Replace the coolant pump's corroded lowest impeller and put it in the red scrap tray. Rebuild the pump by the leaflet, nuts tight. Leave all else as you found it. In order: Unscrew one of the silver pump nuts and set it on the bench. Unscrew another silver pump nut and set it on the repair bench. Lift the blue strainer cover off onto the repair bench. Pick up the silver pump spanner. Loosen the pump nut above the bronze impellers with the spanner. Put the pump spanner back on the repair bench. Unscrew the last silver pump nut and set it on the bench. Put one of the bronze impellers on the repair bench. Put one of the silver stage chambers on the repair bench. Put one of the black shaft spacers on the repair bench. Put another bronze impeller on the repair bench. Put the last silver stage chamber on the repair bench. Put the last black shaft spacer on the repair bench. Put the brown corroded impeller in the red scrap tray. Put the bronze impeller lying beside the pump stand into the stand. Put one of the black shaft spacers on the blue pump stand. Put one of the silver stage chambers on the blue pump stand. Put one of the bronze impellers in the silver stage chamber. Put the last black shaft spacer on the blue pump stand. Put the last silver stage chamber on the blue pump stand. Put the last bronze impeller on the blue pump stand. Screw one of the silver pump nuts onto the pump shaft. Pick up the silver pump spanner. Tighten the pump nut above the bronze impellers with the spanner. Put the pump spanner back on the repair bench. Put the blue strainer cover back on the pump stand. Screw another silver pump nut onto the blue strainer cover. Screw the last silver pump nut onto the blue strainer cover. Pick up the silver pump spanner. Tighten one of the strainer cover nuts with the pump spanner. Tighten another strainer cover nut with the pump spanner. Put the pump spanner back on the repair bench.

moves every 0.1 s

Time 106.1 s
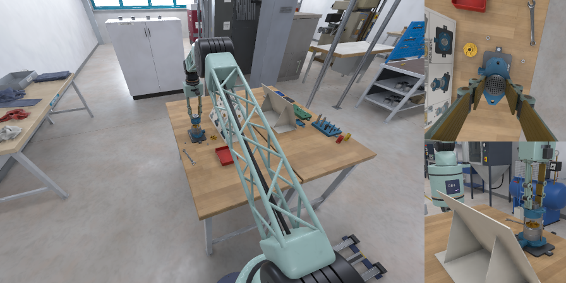C541 R468662509500600500406500466048e500538403

R511491468
R515494457
R517499452
R517504452
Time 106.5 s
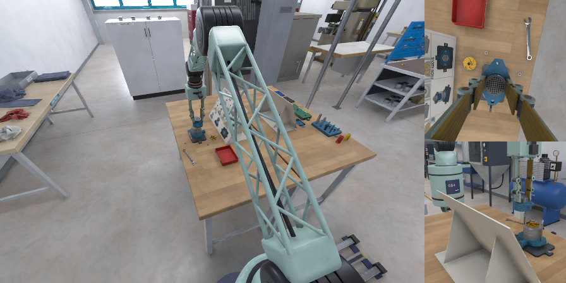C541 R474660493499600503406500466048e503517393

R516513454
R515520457
R513530463
R511538470
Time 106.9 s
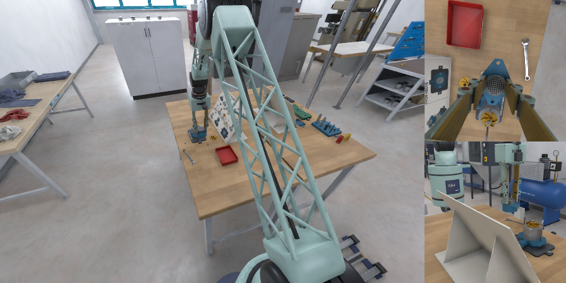C541 R480669474500600502406500466048e506507387

R508545478
R506547484
R503544491
R502537495
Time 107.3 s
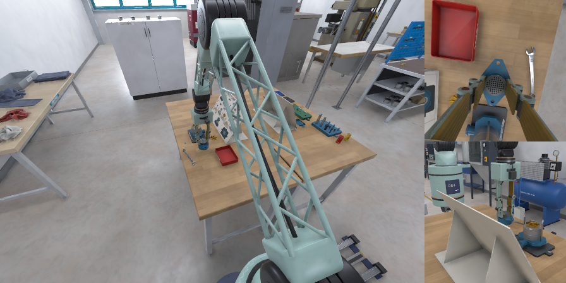C541 R483689466500600500406500466048e505516392

R501526498
R500517499
R500506500
R500501500
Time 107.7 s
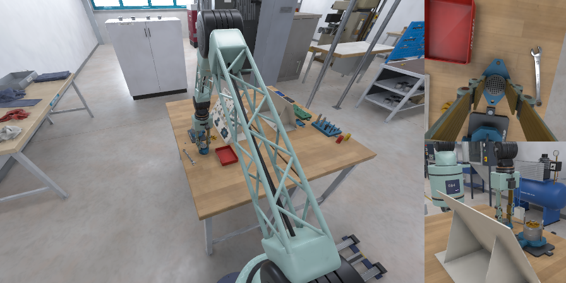C541 R483698465500600500406500466048e504521395

hold
hold
R500500500500500500512
hold
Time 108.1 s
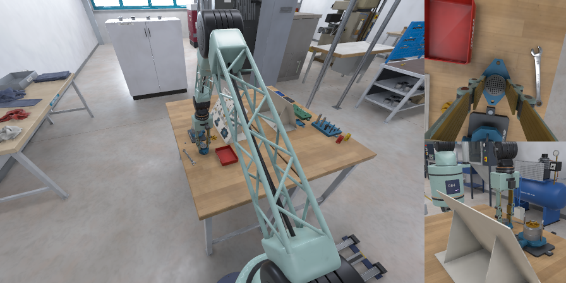C541 R483698465500600500406500466055e504521395

hold
hold
R500499500
R500492500500501500500
R499485500500503500500
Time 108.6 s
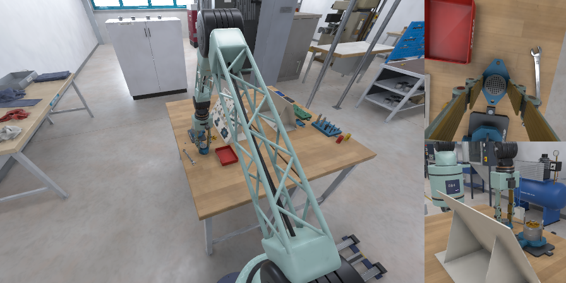C541 R483698465500600500406500467061e504520395

R496484499500510500500
R493488497500518500500
R491492495500527500500
R489494495500534500463
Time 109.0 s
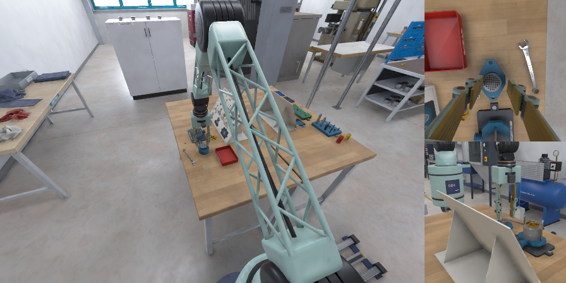C541 R481691464500600501400500493061e503516392

R487495495499537500500
R486497494499538500500
R487498494500538500500
R487499495500538500500
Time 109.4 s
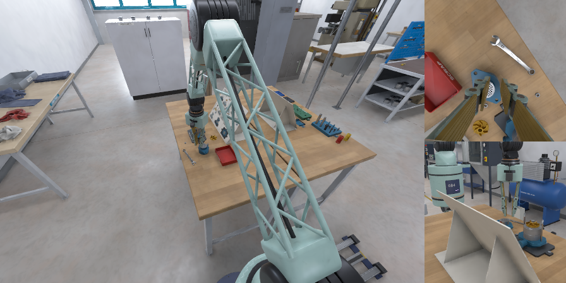C541 R475690462500600500413500549024e499515390

R487499495500538500500
R486499494500538501500
R486500494500539501500
R488501495500539500500
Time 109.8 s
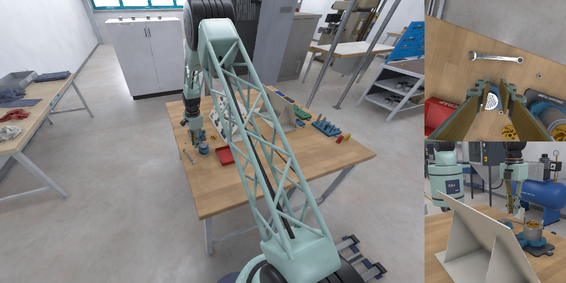C541 R469689460500600500456500590024e495514388

R487501494500538500500
R487501494500537500500
R487502494500538500500
R487504495500538501500
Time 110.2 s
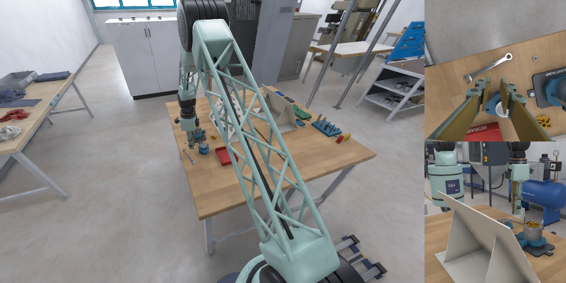C541 R463690457501600500513500599024e491515387

R487504494500538501500
R487506494500538500500
R487509494500536500500
R490511495500530500500
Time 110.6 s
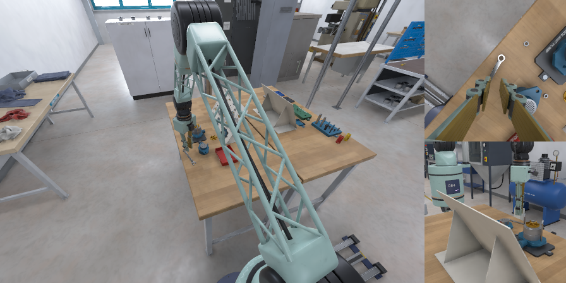C541 R458693455501600500565500576024e487516386

R493513497500522501500
R496516499500512501500
R498515499500505500500
R499508500
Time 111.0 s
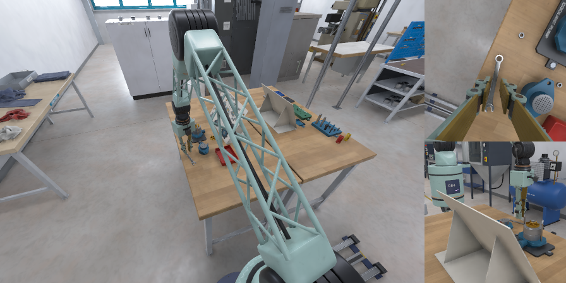C541 R455699454501600500581500559024e485521388

hold
hold
hold
R500507499
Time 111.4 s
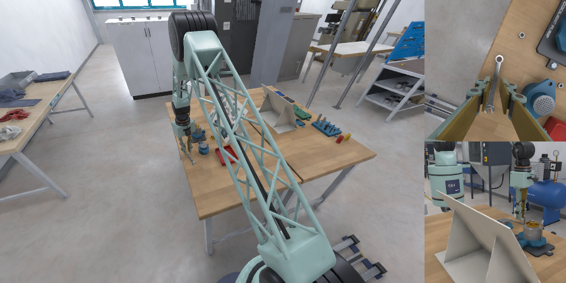C541 R455699454500600500581500559024e485521388

R500514499
R500517500
R500514501
R500511500
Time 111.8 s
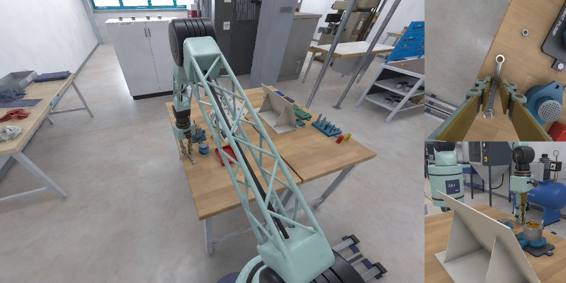C541 R455706454501600500581500559024e484526391

R499510500
hold
R500502500500500501490
R500502500500500500490
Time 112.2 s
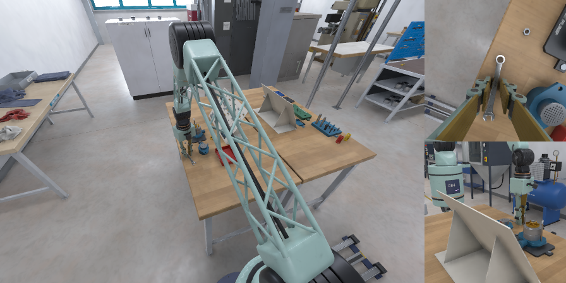C541 R455708454500600500581500559024e484527391

R500502500500500500490
R499502500500500500480
hold
hold
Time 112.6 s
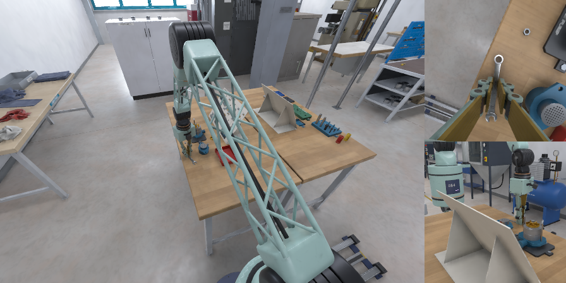C541 R455708454500600500581500559012e483527391

hold
hold
R500491500
R500478500
R500462499
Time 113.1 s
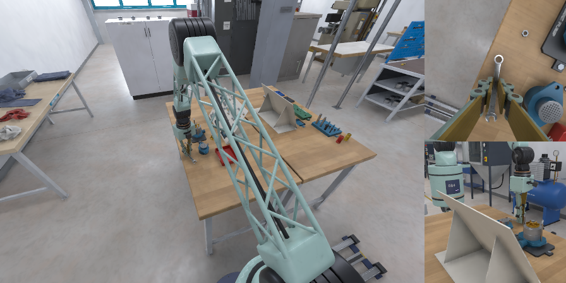C541 R455704454500600500581500559012e484524390

R500453500
R500452500
R501455501499499499500
R504464508499495499500
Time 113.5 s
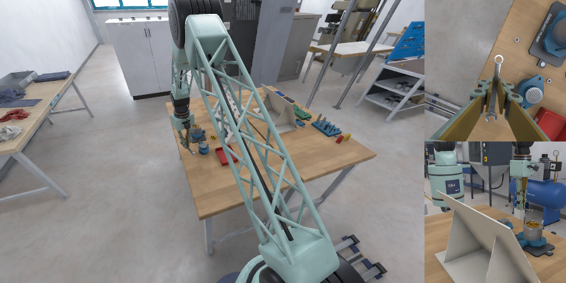C541 R455684454500600501580499560012e488510382

R508472518499490500500
R515480531498483500500
R520484542499477500500
R523489547500475500500
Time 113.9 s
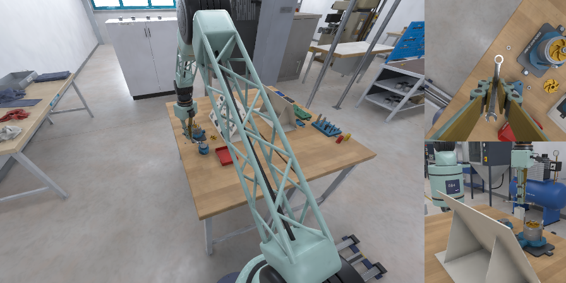C541 R461673466500600499563501578012e494510385

R524493548501474500500
R523496549502473500500
R523498549502473500500
R524499550502473500500
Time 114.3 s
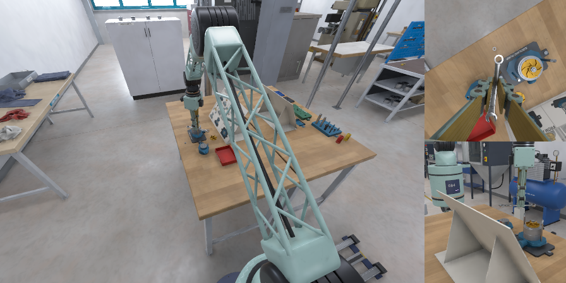C541 R471671487500600498527502596012e501521394

R524500550502473500500
R524502549502473500500
R523504548503473500500
R520508542502477500500
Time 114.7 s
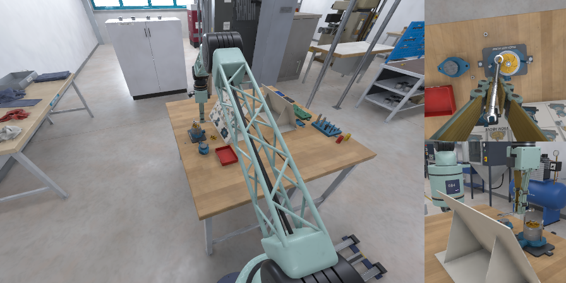C541 R480670505500600498490502600012e507538405

R516511534502481500500
R510514521503489500500
R504513509503496500500
R500507502
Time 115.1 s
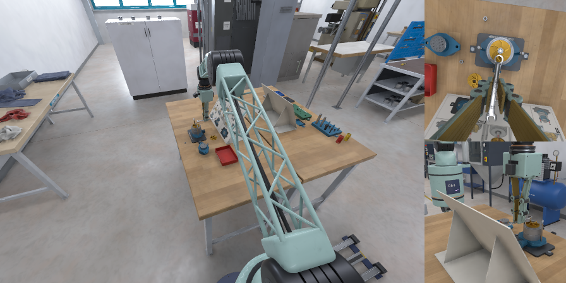C541 R486676517500600499467501595012e510550410

R500503500
hold
hold
R494501498
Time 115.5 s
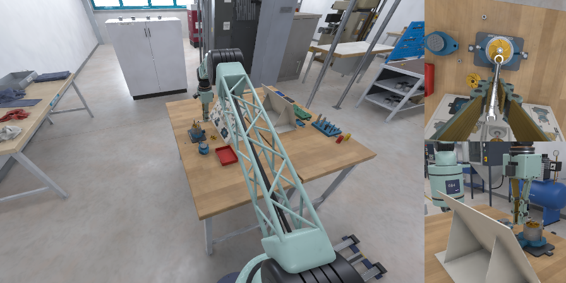C541 R486676517500600500467500595012e510549410

R489502496
R488502496
R491502497
R495502498
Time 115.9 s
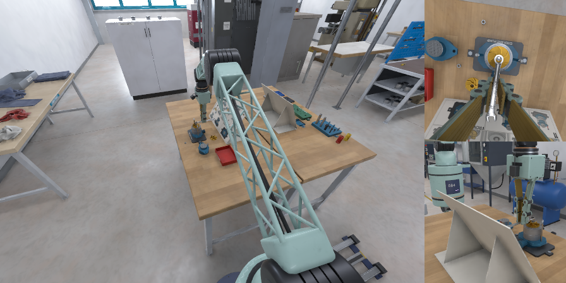C541 R482677516500600500467500595012e507549409

R498503499
R499503500
R500503500
hold
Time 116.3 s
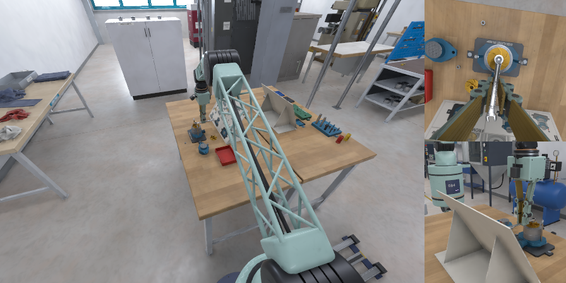C541 R482679516500600500467500595012e507549409

R500500500
hold
hold
hold
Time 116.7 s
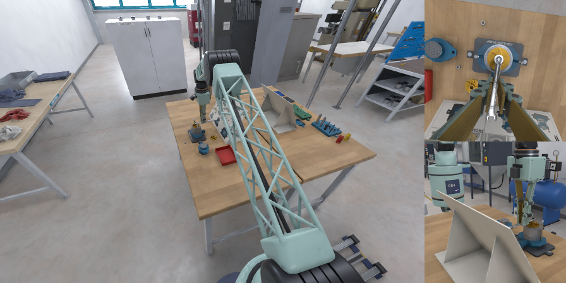C541 R481679516500600500467500595012e507549409

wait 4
R500500500
R500501500
R500502500
hold
hold
hold
R500501500
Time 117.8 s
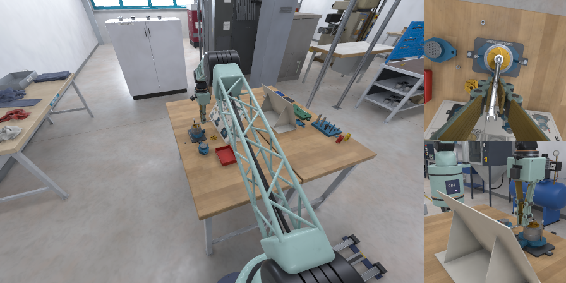C541 R481679516500600500467500595012e507550409

R500503500500499500500
R499502502500496500500
R499501503500493500500
R498500504500491500500
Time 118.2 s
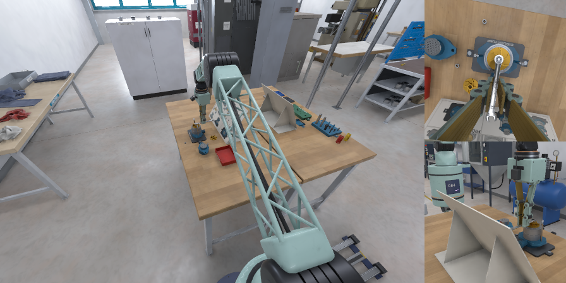C541 R481680517500600500462500593012e507552410

R498500504500490500500
R496500507501486500500
R495500508501482500500
R494500509502481501500
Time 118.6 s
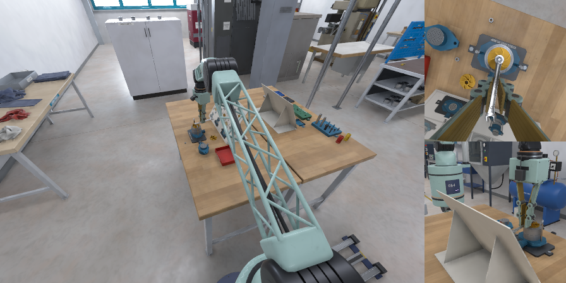C541 R480680519501600498446502584012e506557412

R494500508502481501500
R493500507502481501500
R493500507501481501500
R492500506501482501500
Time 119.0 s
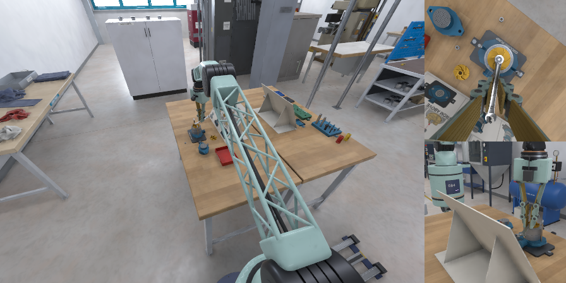C541 R478680522501600499428501569012e505563413

R492500505501482501500
R492500504501483501500
R493501504501484501500
R496501502500490501500
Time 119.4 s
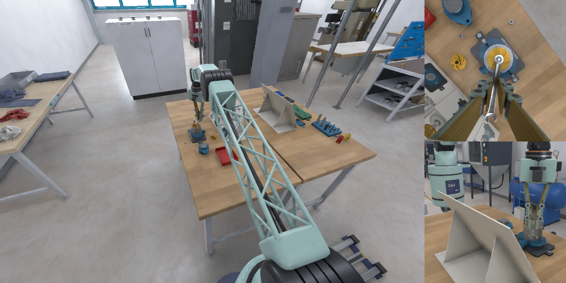C541 R474680524500600500410500544012e503568413

hold
R500500500
hold
hold
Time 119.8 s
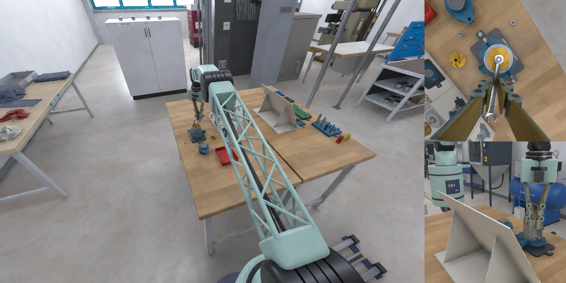C541 R474680525500600500409500542012e503568414

R502500499500504500500
R503500498500507500500
R503500498500505500500
R501499499
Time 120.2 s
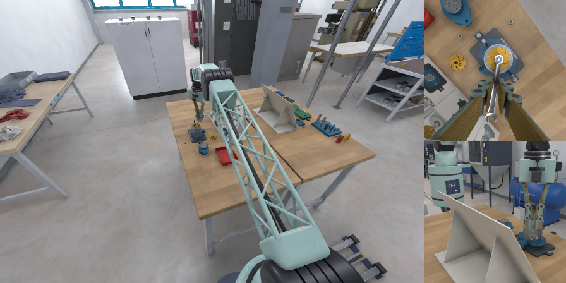C541 R474680524499600500412499548012e504566413

R500497500
R500495500
R500494500
R500493500
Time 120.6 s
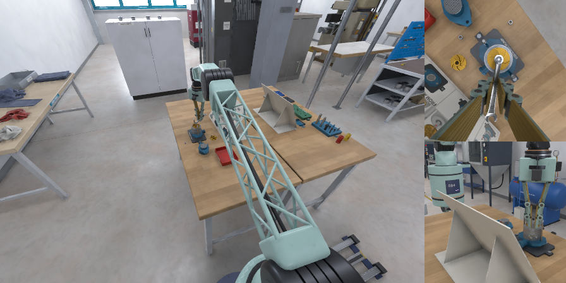C541 R475679524500600500412500548012e503566413

R500488499
R499483497500502500500
R497482487500511500500
R493485475500520499500
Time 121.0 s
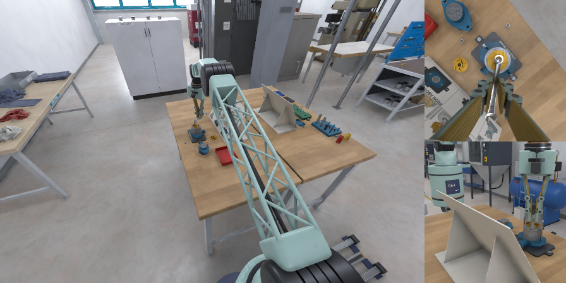C541 R474673522499600500416499554012e503558411

R490489464500529499500
R488492457500534499500
R488496454499536500500
R488497454498537500500
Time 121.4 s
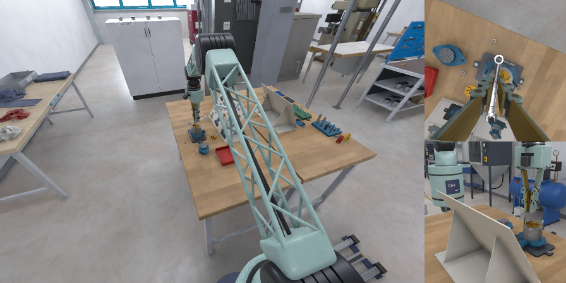C541 R470670507500600502446498584012e500533401

R488500454497537500500
R487501454497537500500
R487502454498537500500
R487504455498536500500
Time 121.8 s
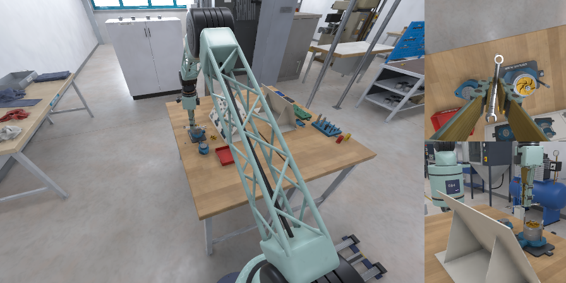C541 R463670484500600502508498600012e496518391

R488506457498535500500
R489510457497535500500
R488514457498535501500
R489520460498533500500
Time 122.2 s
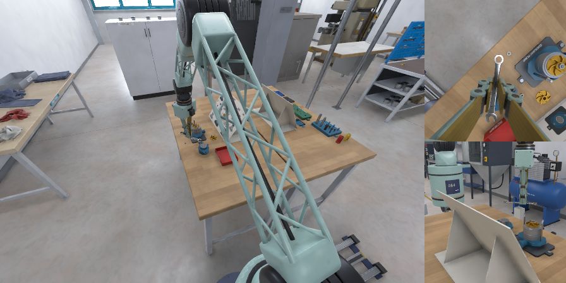C541 R458675465500600501559499581012e491510384

R490526465498528500500
R493535475498520500500
R497544488499510500500
R499547497
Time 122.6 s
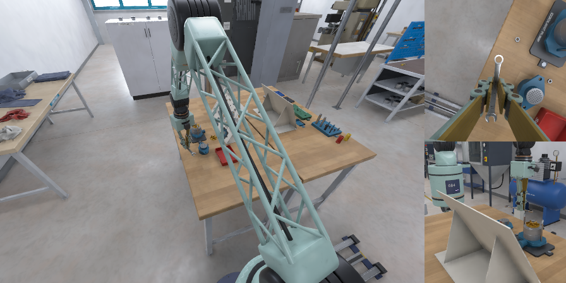C541 R455690454501600500581499559012e486515385

R500547499500501501500
R500538500
R500526500
R500514500
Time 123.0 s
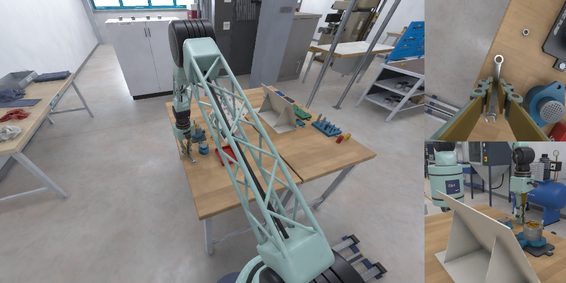C541 R455707453500600499581500558012e483526391

hold
hold
hold
R500501500500500500511
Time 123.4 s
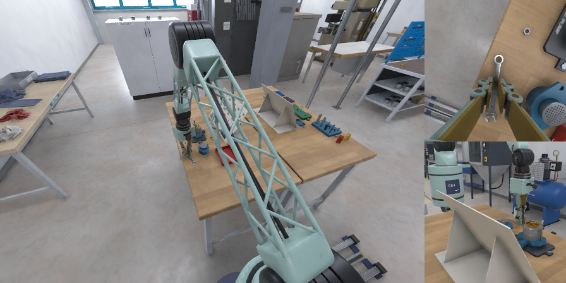C541 R455708453500600500581500558012e483527391

hold
hold
hold
hold
hold
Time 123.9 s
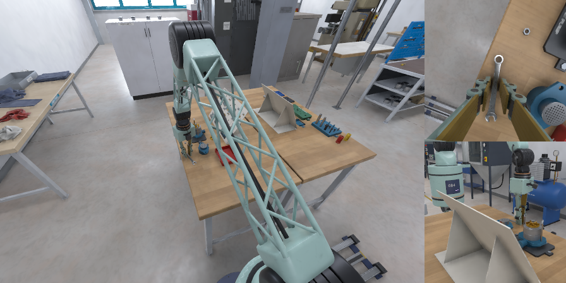C541 R455708453500600500581500558023e483527391

R500497500
R500487501500499500500
R500474503
R501461505500497500500
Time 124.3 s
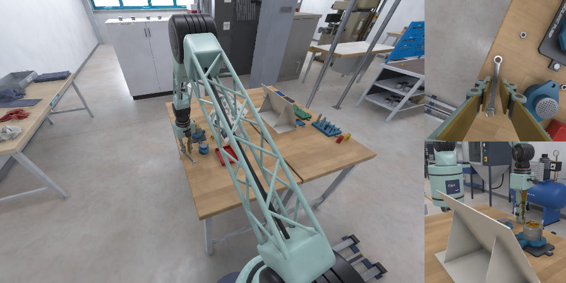C541 R455700454500600501580500559024e484523389

R502454511500494500500
R504452517499491500500
R506457526499488499500
R507463533499485499500
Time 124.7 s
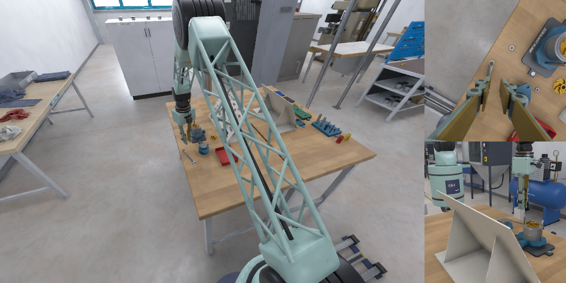C541 R457680463500600501570499571024e489513385

R508469539499481500497
R510477545499479500500
R511485549500477500500
R511491550501476500500
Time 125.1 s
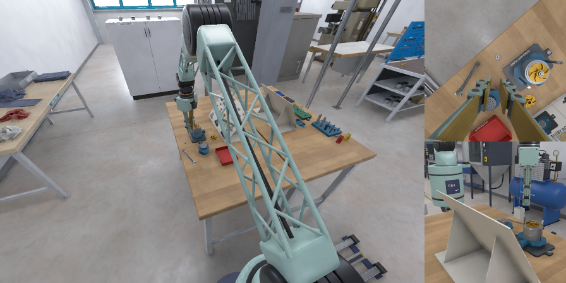C541 R461670482500600499543501590021e494518390

R511495551501476500500
R511500552501475500500
R510506550502476500500
R510511544502480500500
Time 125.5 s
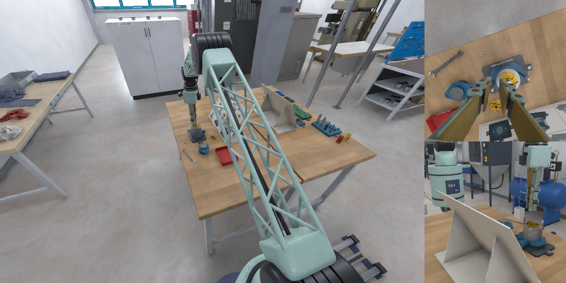C541 R466670504500600498508502600021e498535401

R508514534502485500500
R504518519502491501500
R501514507503496501500
R500506503503499500500
